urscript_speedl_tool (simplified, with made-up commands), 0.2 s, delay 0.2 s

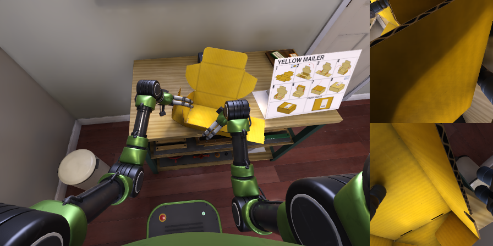R 132 723 400, -41 91 -4, -54 -28 -79, 102, tips 0 -62 145, 12 58 146, -12 58 146. L -4 688 519, 80 58 12, -57 70 43, 86, tips 0 51 146, 12 -55 147, -12 -49 147. Base. Head -5 59. Camera 759, 0 86 51, 100 0 0

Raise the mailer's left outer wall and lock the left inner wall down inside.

right: speedl(in_tool([0.000, 0.000, 0.000, 0.00, 0.00, 0.00]), a=5)
right: rq_move(66)
right: set_thumb([0.000, 0.000, 0.000])
right: set_index([0.000, 0.000, 0.000])
right: set_middle([0.000, 0.000, 0.000])
left: speedl(in_tool([0.028, -0.030, 0.012, 0.04, -0.25, 0.20]), a=5)
left: rq_move(87)
left: set_thumb([0.000, 0.000, 0.000])
left: set_index([0.000, 0.000, 0.000])
left: set_middle([0.000, 0.007, -0.005])
set_base([0.000, 0.000, 0.00])
set_head([0.00, 0.00])
